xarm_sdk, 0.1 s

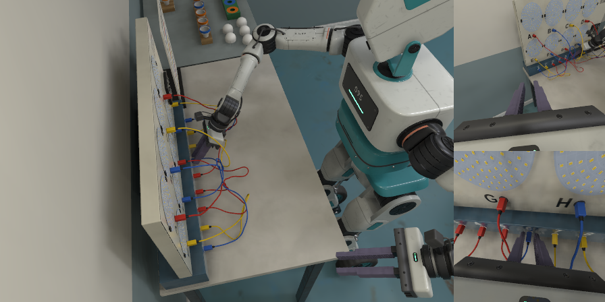R 660 -119 57, 57 12 -81, 0 -99 -14, 24. L 354 433 306, 81 -30 -50, -34 -94 0, 24. Base. Camera 597 626 1087, -5 -59 -81, -98 18 -8
right.set_servo_cartesian([659.6, -119.3, 56.6, -170.0, -34.4, -5.9])
right.set_gripper_position(159)
left.set_servo_cartesian([354.0, 432.6, 306.3, 179.6, -60.2, -19.6])
left.set_gripper_position(159)
base.move(0.0, 0.0, 0.0)

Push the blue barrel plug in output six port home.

right.set_servo_cartesian([659.8, -119.4, 56.8, -170.0, -34.4, -6.0])
right.set_gripper_position(0)
left.set_servo_cartesian([353.9, 432.7, 306.1, 179.6, -60.2, -19.6])
